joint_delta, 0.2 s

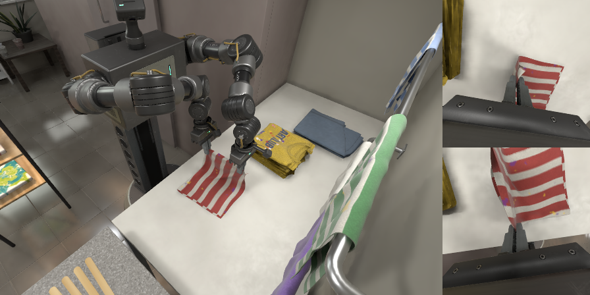R joints 113 -2 -107 118 -68 4 27, 414 -7 939, 16 0 -99, 3 -100 0, 3. L joints 110 -7 -121 71 -63 30 -9, 578 1 938, 0 -1 -100, 2 -100 1, 5. Torso joints 689. Base. Camera 855 -512 1649, -41 56 -72, 78 62 4

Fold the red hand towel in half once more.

R500493502496500501499501 L501511504513498493509502 B501500490
